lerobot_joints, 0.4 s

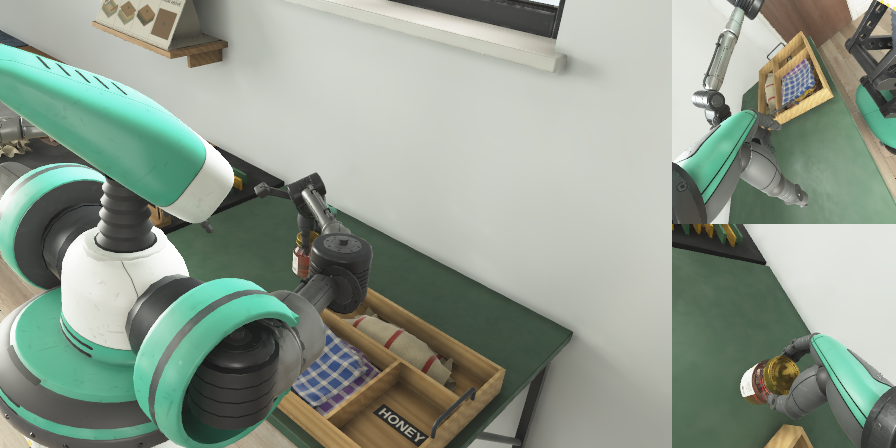R joints 90 -13 -92 47 63 -53 36, 588 215 108, 0 0 -100, 84 54 0, 48, tips 15 15 124, 23 79 125, 6 78 125, -10 43 56, -22 42 51. L joints 68 114 -58 130 131 -61 -66, 332 319 222, 13 4 -99, -26 96 0, 71, tips 15 12 123, 15 -104 124, 6 -44 74, -10 -40 66, -21 -39 60. Torso joints 238. Base. Camera -246 -644 888, 62 58 -52, 70 -71 5
{"right_j1.pos": 89.7, "right_j2.pos": -13.4, "right_j3.pos": -92.1, "right_j4.pos": 47.1, "right_j5.pos": 63.4, "right_j6.pos": -52.9, "right_j7.pos": 36.1, "right_grip.pos": 50, "right_thumb_x.pos": 14.9, "right_thumb_y.pos": 15.4, "right_thumb_z.pos": 124.2, "right_index_x.pos": 23.4, "right_index_y.pos": 78.8, "right_index_z.pos": 125.4, "right_middle_x.pos": 6.2, "right_middle_y.pos": 77.5, "right_middle_z.pos": 125.3, "right_ring_x.pos": -10.1, "right_ring_y.pos": 43.2, "right_ring_z.pos": 55.8, "right_little_x.pos": -22.0, "right_little_y.pos": 41.9, "right_little_z.pos": 50.7, "left_j1.pos": 67.7, "left_j2.pos": 113.5, "left_j3.pos": -57.8, "left_j4.pos": 130.4, "left_j5.pos": 131.1, "left_j6.pos": -60.7, "left_j7.pos": -66.5, "left_grip.pos": 74, "left_thumb_x.pos": 14.9, "left_thumb_y.pos": 12.2, "left_thumb_z.pos": 122.8, "left_index_x.pos": 15.1, "left_index_y.pos": -103.8, "left_index_z.pos": 124.3, "left_middle_x.pos": 6.3, "left_middle_y.pos": -43.6, "left_middle_z.pos": 74.0, "left_ring_x.pos": -9.9, "left_ring_y.pos": -40.1, "left_ring_z.pos": 66.1, "left_little_x.pos": -21.1, "left_little_y.pos": -39.3, "left_little_z.pos": 59.8, "t1.pos": 237.7, "forward.pos": 0.0, "left.pos": 0.0, "turn_left.pos": 0.0}

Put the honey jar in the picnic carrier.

{"right_j1.pos": 92.4, "right_j2.pos": -11.0, "right_j3.pos": -89.8, "right_j4.pos": 51.4, "right_j5.pos": 64.6, "right_j6.pos": -56.0, "right_j7.pos": 35.2, "right_grip.pos": 35, "right_thumb_x.pos": 18.9, "right_thumb_y.pos": 51.7, "right_thumb_z.pos": 114.0, "right_index_x.pos": 21.3, "right_index_y.pos": 58.4, "right_index_z.pos": 121.3, "right_middle_x.pos": 6.1, "right_middle_y.pos": 59.5, "right_middle_z.pos": 119.4, "right_ring_x.pos": -10.2, "right_ring_y.pos": 43.4, "right_ring_z.pos": 55.7, "right_little_x.pos": -21.3, "right_little_y.pos": 41.1, "right_little_z.pos": 51.4, "left_j1.pos": 67.7, "left_j2.pos": 113.6, "left_j3.pos": -57.9, "left_j4.pos": 130.5, "left_j5.pos": 131.1, "left_j6.pos": -60.7, "left_j7.pos": -66.5, "left_grip.pos": 74, "left_thumb_x.pos": 15.0, "left_thumb_y.pos": 12.3, "left_thumb_z.pos": 122.7, "left_index_x.pos": 15.1, "left_index_y.pos": -105.3, "left_index_z.pos": 123.8, "left_middle_x.pos": 6.3, "left_middle_y.pos": -43.5, "left_middle_z.pos": 73.8, "left_ring_x.pos": -9.9, "left_ring_y.pos": -40.1, "left_ring_z.pos": 66.1, "left_little_x.pos": -20.8, "left_little_y.pos": -39.3, "left_little_z.pos": 60.0, "t1.pos": 237.9, "forward.pos": 0.0, "left.pos": -0.1, "turn_left.pos": 0.0}
